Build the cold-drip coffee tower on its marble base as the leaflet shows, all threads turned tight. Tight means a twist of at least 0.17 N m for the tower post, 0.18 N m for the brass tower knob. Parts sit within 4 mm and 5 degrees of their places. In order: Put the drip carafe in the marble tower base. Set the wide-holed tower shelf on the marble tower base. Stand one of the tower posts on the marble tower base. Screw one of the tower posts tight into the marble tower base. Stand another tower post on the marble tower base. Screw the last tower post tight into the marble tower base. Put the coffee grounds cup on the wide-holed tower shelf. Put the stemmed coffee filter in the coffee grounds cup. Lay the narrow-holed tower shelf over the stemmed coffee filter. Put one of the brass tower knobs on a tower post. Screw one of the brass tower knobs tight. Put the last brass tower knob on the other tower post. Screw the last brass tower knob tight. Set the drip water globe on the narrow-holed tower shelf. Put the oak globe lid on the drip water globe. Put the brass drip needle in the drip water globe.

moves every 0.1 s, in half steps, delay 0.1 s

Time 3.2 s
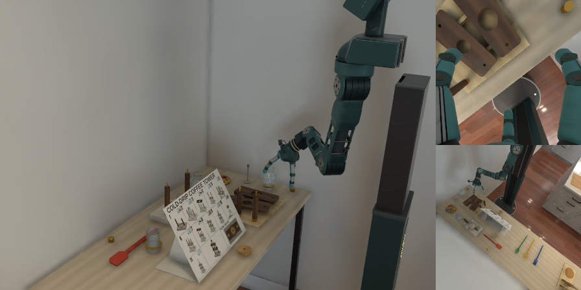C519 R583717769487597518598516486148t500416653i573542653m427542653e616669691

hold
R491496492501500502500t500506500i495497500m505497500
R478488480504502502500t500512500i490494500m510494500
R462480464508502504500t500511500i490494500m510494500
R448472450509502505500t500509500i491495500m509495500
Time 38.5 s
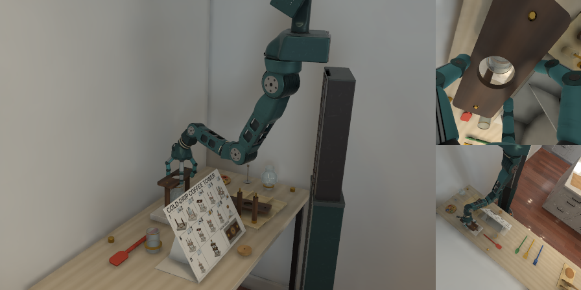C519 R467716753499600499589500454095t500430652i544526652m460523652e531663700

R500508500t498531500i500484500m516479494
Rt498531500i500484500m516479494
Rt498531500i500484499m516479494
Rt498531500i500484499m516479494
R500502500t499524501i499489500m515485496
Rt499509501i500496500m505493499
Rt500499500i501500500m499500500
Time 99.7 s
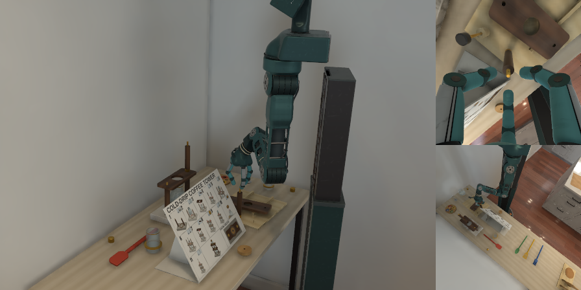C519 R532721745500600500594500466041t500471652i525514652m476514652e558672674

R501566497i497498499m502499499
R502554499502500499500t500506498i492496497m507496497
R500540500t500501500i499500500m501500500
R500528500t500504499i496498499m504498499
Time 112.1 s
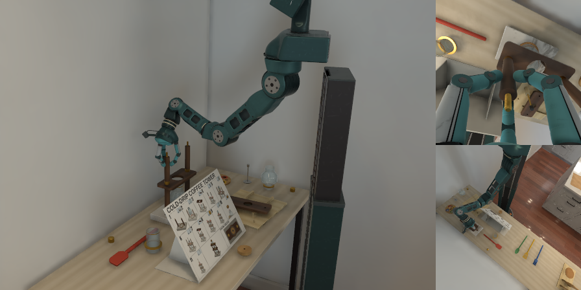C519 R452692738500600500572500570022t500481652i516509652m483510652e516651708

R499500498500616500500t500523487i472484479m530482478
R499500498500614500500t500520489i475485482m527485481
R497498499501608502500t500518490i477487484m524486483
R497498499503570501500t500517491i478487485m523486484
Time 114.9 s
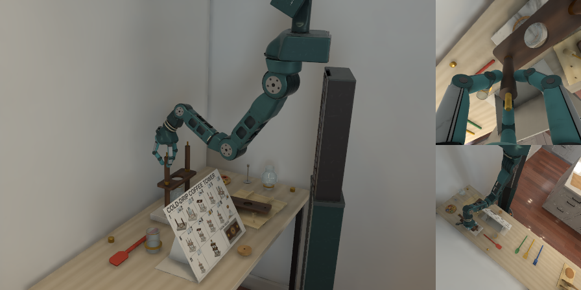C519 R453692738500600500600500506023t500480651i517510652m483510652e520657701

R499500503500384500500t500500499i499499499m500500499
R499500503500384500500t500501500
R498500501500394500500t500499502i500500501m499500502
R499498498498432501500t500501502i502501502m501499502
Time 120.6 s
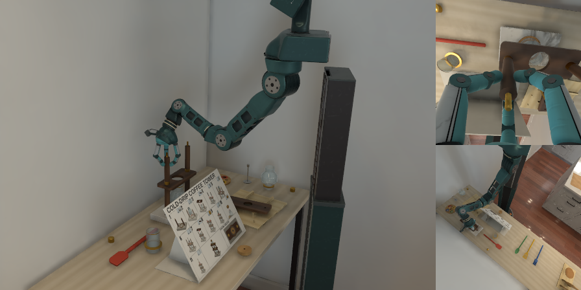C519 R452692738500600501565499576023t500480650i516509651m482510651e514649710

R500498500498482501500t500510496i484491492m517490491
R500500500500542500500t500522488i472484480m528484479
R500500500502588499500t500524486i469482475m532482474
R499498498500612500500t500517490i476486482m526485481
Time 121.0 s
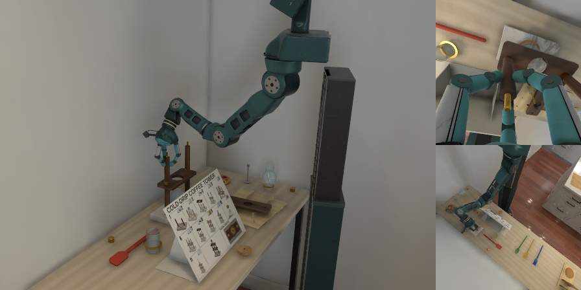C519 R453692738500600500578500563018t500482650i514508650m485509650e516651708

R499498498501616502500t500515492i478487485m524486484
R499498498501616502500t500518490i474485482m527485481
R499496498501608502500t500515492i479488486m522487485
R497496499500570500500t500505498i492496496m508495496
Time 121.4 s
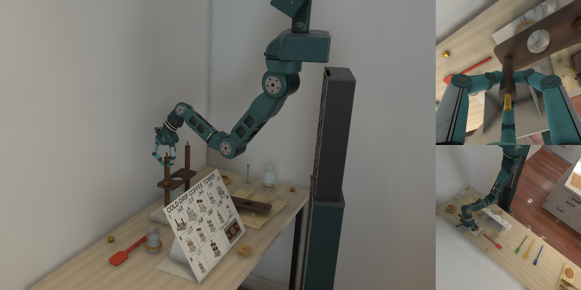C519 R453692738500600500599500487018t500482650i514508650m485509651e521658700

R497496499502520499500t500499500i501500500m499500500
R497498499502458499500t500499500
R500498500500410500500t500498500i501500500m499501500
R500500500500388500500
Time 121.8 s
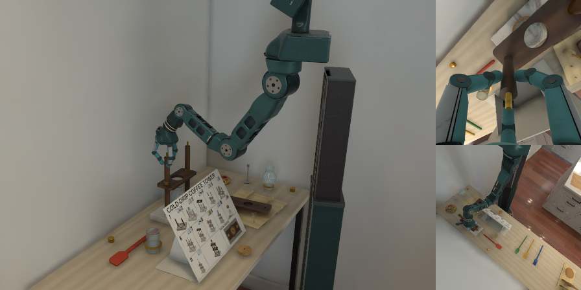C519 R453692738500600500600500506023t500480650i517510651m483510651e520657701

R499500503500384500500t500496503i503502502m497502502
R498500501500384500500t500499502i498499500m502499500
R498500501498392501500t500505499i491495496m510494496
R500500500498430501500t500517492i478487487m522487487
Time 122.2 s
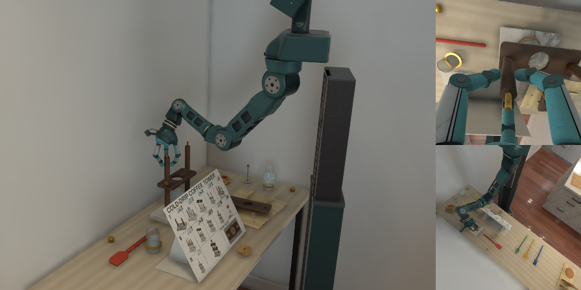C519 R453692738500600501565500576022t500479652i516509651m483510652e514649710

R500498500498480501500t500525485i469482477m532482476
R500498500500542500500t500525485i468481474m533481473
R500498500502590499500t500524486m533481474
R500496500502612499500t500523486i469482475
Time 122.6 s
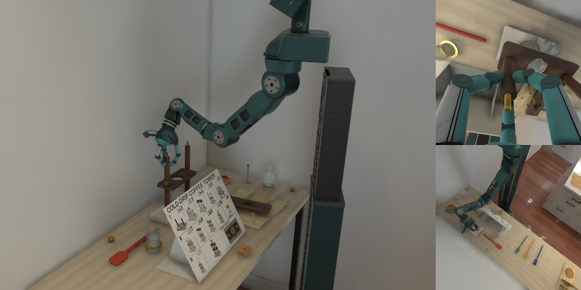C519 R453692738500600500578500562017t500483650i514508650m485509651e516651708

R499496498500616500500
R499498498501616502500
R499496498501608502500
R497496499501570502500
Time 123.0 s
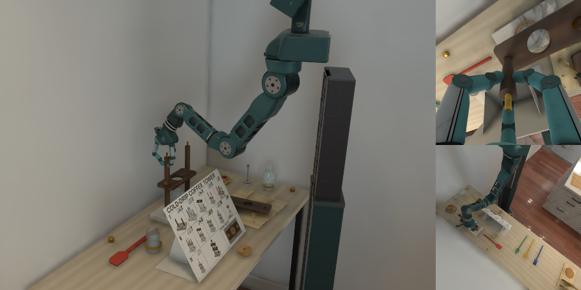C519 R453692738500600500599500487017t500483650i514508650m485509651e520658700

hold
hold
hold
Rt500512494i482490489m518490489
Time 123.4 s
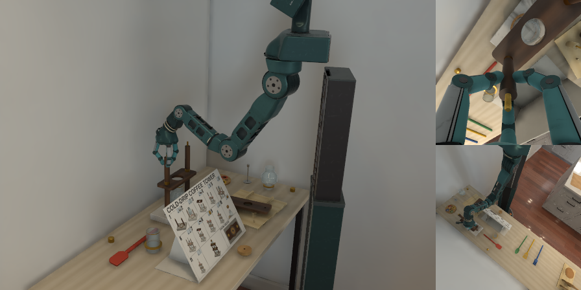C519 R453692738500600500597500475017t500483650i514508650m485509651e521659699

R497496499500490500500t500499500i499500500m501500500
R499496498500452500500i501500500m499500500
R500498500500410500500t500499500i501500500m499501500
R500500500500388500500t500499499i500500499m499501499
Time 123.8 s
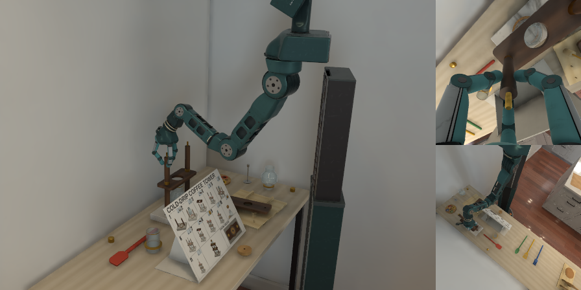C519 R453692738500600501600500506022t500481650i517510651m483510651e520657701

R498500501500384500500t500501499i498499499m501499499
R500500500498384501500
R500500500498392501500t500497503i502501502m498501502
R500500500498432501500t500495503i501501501m498501501
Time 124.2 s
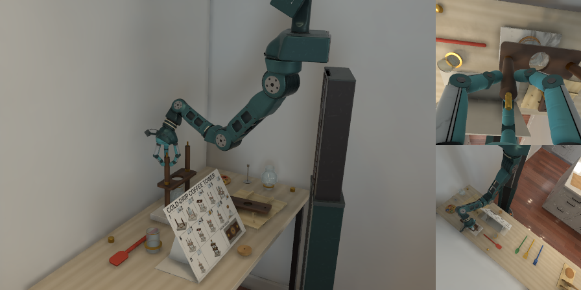C519 R453692738499600500565500576023t500480650i517510651m482510651e514649710

R498500501500482500500t500507498i488493494m512493494
R500500500499542498500t500521489i472484482m528484482
R500498500500588500500t500528483i466481473m535480473
R501498497500612500500t500522487i471483477m531482477
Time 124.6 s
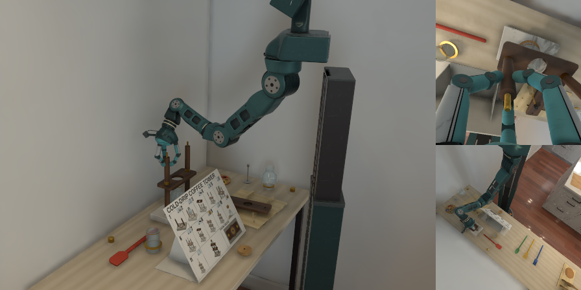C519 R452692738500600500578500563018t500483650i514508650m484509651e515651708

R501498497502616499500t500522487i470483477m531482476
R499498498502616499500t500523486i469482475m533481474
R499496498501608502500t500518490i475486482m526485482
R499496498501570502500t500506497i491495495m510494495
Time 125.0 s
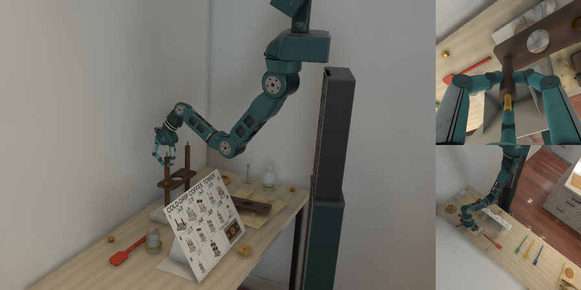C519 R453692738500600500599499487017t500483650i514508650m485509651e520658700

R497496499501518502500t500499500i501500500m499500500
R497498499502458499500t500499500
R499498498502412499500t500498500i501500500m499501500
R500500500500388500500t500498500i501500500m499501500
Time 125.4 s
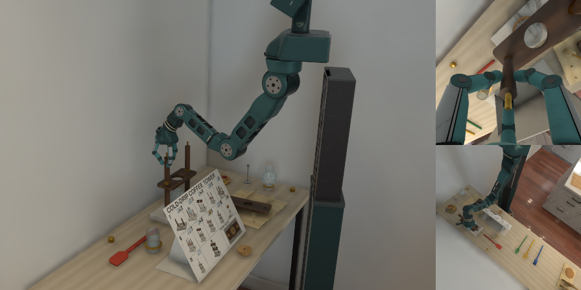C519 R453692738500600500600500505022t500480650i516509651m483510651e520657701

R498500501498384501500t500501500i498499499m501499500
R498500501498384501500i497498499
R498498501500392500500t500498502i502501501m500500501
R500498500500432500500t500500502m498501501
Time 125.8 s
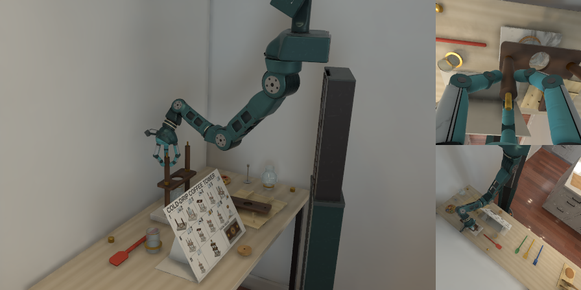C519 R452692738500600500565500576023t500480651i516509651m482510652e514649710

R500500500500480500500t500507497i489494495m512493494
R502502499500542500500t500519490i475486484m526485483
R500500500500588500500t500526484i466480474m535480473
R500498500500612500500t500520489i473485481m528484480
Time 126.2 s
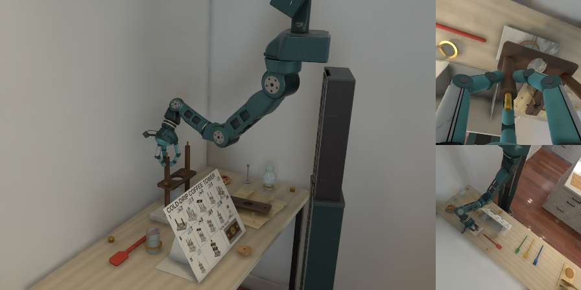C519 R453692738500600500578500563018t500483650i514508650m485509651e516651708

R500498500501616502500t500518490i475486483m526485482
R499498498501616502500t500521488i472484480m529483479
R499496498501608502500t500517491i477487485m524486484
R497496499500568500500t500506497i492495496m509495496
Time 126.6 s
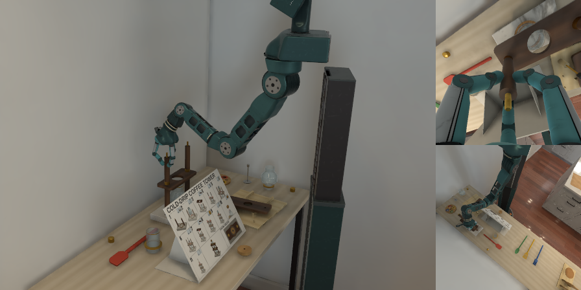C519 R453692738500600500599500487018t500483650i514508651m485509651e521658700

R497498499500520500500t500499500i501500500m499500500
R499498498500458500500t500499500
R500498500500412500500t500498500i501500500m499501500
R500500500500388500500t500498500i501500499m498501500
